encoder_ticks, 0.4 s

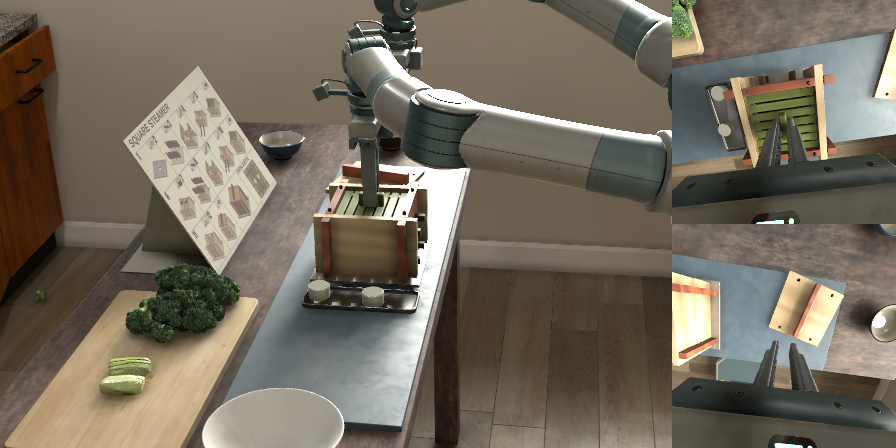R joints 114 43 -107 91 -73 89 46, 644 -287 164, 0 0 -100, 0 -100 0, 20. L joints 103 12 -95 80 103 -90 -113, 653 1 137, 0 0 -100, 0 -100 0, 10. Torso joints 629. Base. Camera 303 1793 976, 20 -88 -44, -98 -20 -5
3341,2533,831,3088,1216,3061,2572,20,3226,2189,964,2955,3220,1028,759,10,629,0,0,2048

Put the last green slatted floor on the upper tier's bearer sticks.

3341,2533,832,3088,1216,3061,2572,20,3215,2191,960,2961,3211,1037,762,0,629,0,0,2048
